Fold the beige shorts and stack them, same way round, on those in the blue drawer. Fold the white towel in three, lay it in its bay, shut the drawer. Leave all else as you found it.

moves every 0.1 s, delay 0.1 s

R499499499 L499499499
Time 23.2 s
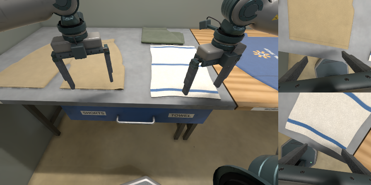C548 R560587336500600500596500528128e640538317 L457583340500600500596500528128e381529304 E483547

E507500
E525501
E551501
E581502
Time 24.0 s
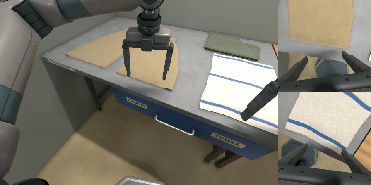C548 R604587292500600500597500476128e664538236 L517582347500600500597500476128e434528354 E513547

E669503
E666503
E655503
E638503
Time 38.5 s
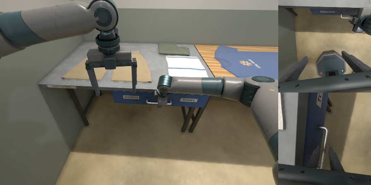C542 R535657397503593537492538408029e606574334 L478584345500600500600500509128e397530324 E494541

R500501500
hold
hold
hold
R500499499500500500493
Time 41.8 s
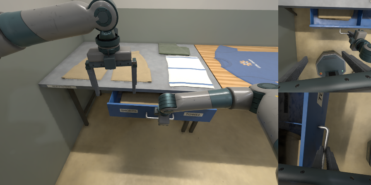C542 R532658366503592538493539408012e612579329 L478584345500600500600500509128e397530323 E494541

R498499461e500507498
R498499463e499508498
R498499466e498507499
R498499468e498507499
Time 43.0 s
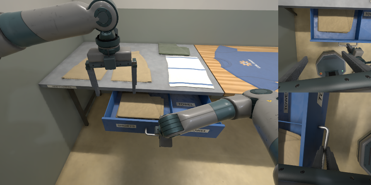C542 R530658340503592538493538408012e611585329 L478584345500600500600500509128e397530324 E494541

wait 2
R501500500
R501500503
R501500508
R502499513
R502499520
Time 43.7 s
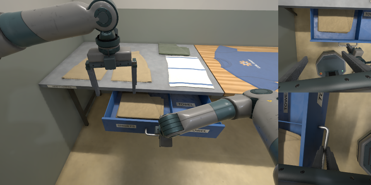C542 R530658341503593538493538408012e611585329 L478584345500600500600500509128e398530324 E494541

R502499524
R503499528
R503499531
R503499535
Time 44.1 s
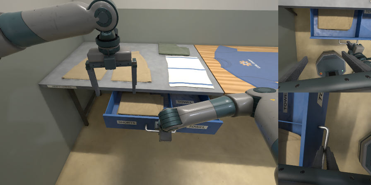C542 R531658347503593537493537407012e612583329 L478584345500600500600500509128e397530324 E494541

R503499537e502490502
R503499540
R503499541
R503499541
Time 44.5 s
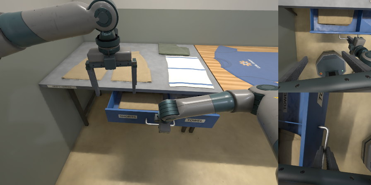C542 R532658358503593537493537407012e613580329 L478584345500600500600500509128e397530324 E494541

R503499541
R503499541
R503499541
R503499539
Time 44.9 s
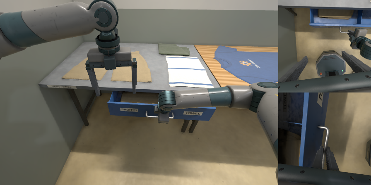C542 R533658372503593537493537407012e612578330 L478584345500600500600500509128e397530324 E494541

R503499537
R503499535e491496506
R503499533e490496506
R502499531e490497506
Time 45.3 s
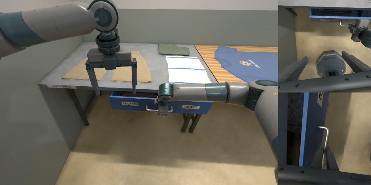C542 R534658384503593537493537407012e610576332 L478584345500600500600500509128e397530324 E494541

R502499528e490500505
R502499523e490501505
R501499519e492500504
R501499514
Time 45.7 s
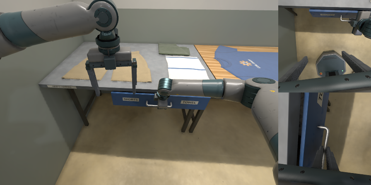C542 R534658394503593537493537407012e607575333 L478584345500600500600500509128e397530324 E494541

R501499510
hold
hold
hold
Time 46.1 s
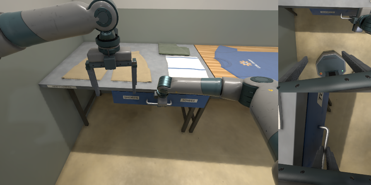C542 R535658397503593537493537407012e606575334 L478584345500600500600500509128e397530324 E494541

hold
R500499500501501500516
hold
hold
hold
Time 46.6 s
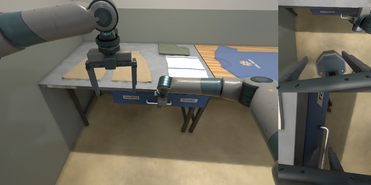C542 R535658398503593537493537408028e606575334 L478584345500600500600500509128e397530324 E494541

hold
hold
R500497498 L499499499500500500460
R499494496 L499500500500501500460
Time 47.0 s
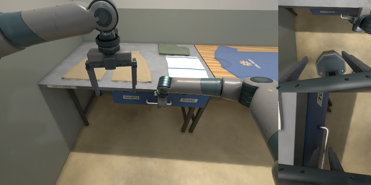C542 R535658398503593538492538408028e606575334 L478584345500600500600500509128e397530324 E494541

R499490493 L498500501500501500460
R499485491 L497501502500502500482
R499481489 L495502503500503500500
R499477488 L494502503500504500500
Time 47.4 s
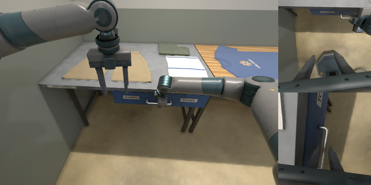C542 R535656396503593538492538408028e607574334 L478584345500600500600500508069e397530324 E494541

R498475488 L493503505500504500500
R499474489 L492503505500505500500
R499474490 L491504507501506500500
R499474493 L491504507501506500500
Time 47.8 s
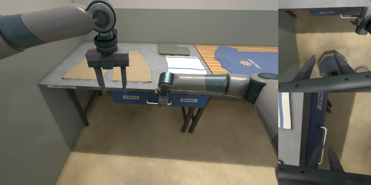C542 R534648393503593538492538408028e609570333 L476586347500600499600500504069e396532323 E494541

R499473495499500500500 L490504508501506500500
R499472497499499499500 L489504509500507500500
R500469499498497498500 L488505510500508500500
R500468499497496498500 L488505510500508500500
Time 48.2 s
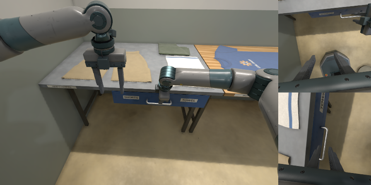C542 R534640391503593537493537408028e610566333 L473587350500600500600500496069e394534323 E494541

R499465500495494497500 L488506510500508500500
R499463500495493497500e493474505 L487506511500509500500
R499462500494492496500e492473506 L487506512500509500500
R500462500494492496500 L486506512501509500500
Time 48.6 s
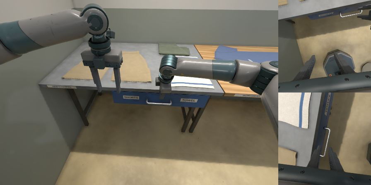C542 R534629391504594533499534406028e609559334 L469589354500600500599500487069e391536322 E494541

R500464501494491495500 L486506512501509500500
R500466501495490495500 L485507512501510500500
R499469502495490495500 L485507512500510500500
R499473502495490495500 L485507512500510500500
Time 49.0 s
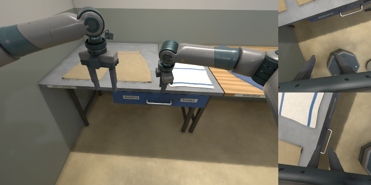C542 R534617392505596528510527404028e607551335 L464592358500600500597500476069e389539321 E494541

R499477503496490495500 L486506512500509500500
R500483503497490495500 L486506512500509500500
R500487506499490495500 L486506512501509500500
R499491509499489495500 L486507512501510500500
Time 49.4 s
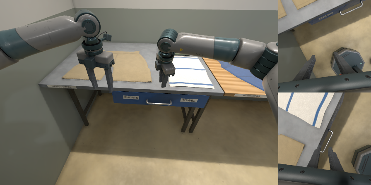C542 R534610393508597524523521405028e604546336 L460594362500600499594500465069e387541321 E494541

R499494515500489494500 L486506512501510500500
R499494519500488493500 L487506512500509500500
R499495524501487491500 L487506512500509500500
R498494528501486490500 L487506511500508501500
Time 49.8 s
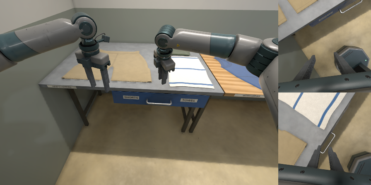C542 R534607398511596524538518409028e598544339 L455597367500600500589499454069e385543320 E494541

R498495532501486490500 L488506510501508501500
R498495534501486490500 L488505509501508500500
R499495536501486489500 L489504509501507500500
R499495537502486489500 L490504509500507500500
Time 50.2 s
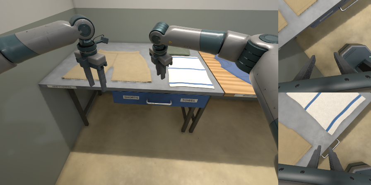C542 R533606407517595526552514416028e592542341 L451599371500600500585500447069e385545319 E494541

R498495537502486489500 L491504508500506500500
R498496536502487490500 L492504507500506500500
R498496534502488491500 L493503506501505500500
R498496531502489492500 L494502505501504500500
